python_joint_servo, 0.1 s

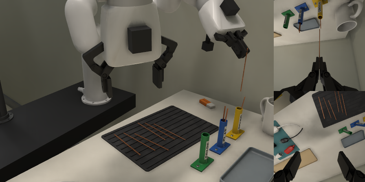R joints 11 16 24 86 -3 78 -111, 530 -25 243, -1 7 -100, 56 83 5, 89. L joints -33 -10 29 130 73 27 95, 613 320 251, 72 -34 -61, 43 90 0, 1. Camera 825 -405 445, -55 73 -41, 80 60 0
right.servo_j([0.193, 0.284, 0.424, 1.498, -0.048, 1.355, -1.939])
right.gripper.move(0.089)
left.servo_j([-0.567, -0.180, 0.504, 2.264, 1.270, 0.480, 1.651])
left.gripper.move(0.001)

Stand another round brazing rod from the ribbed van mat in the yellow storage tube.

left.servo_j([-0.562, -0.160, 0.503, 2.269, 1.298, 0.465, 1.613])
left.gripper.move(0.000)
